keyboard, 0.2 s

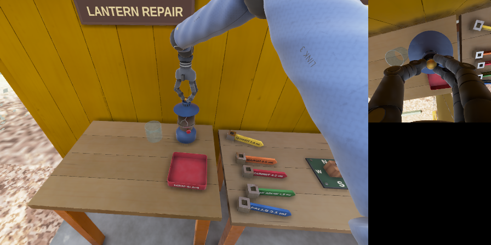R 9 489 832, 1 100 0, 94 -1 -34, 14, tips 0 -18 176, 15 18 178, -15 19 177. Camera 802, 0 63 78, 100 0 0

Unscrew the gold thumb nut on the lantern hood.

> s2 q21 x14
